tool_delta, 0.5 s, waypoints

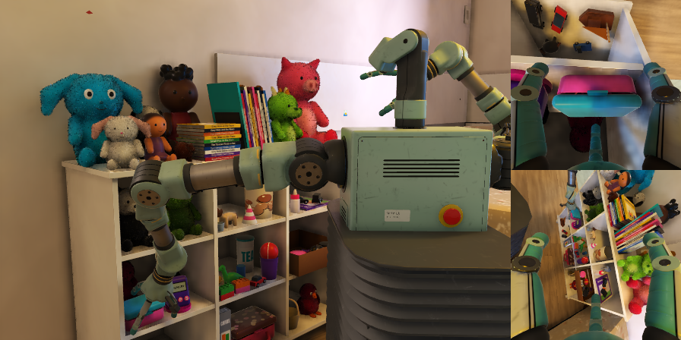R 373 -17 1391, -85 52 11, -10 -35 93, 142, tips 0 -82 147, 71 41 147, -71 41 147. L -329 612 1294, -39 85 35, -28 25 -93, 142, tips 0 82 146, 71 -41 146, -71 -41 147. Camera 657, 0 14 99, 100 1 0

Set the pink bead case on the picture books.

R500500500500500500500 L489491522492514499500t500499500i500500500m500500499
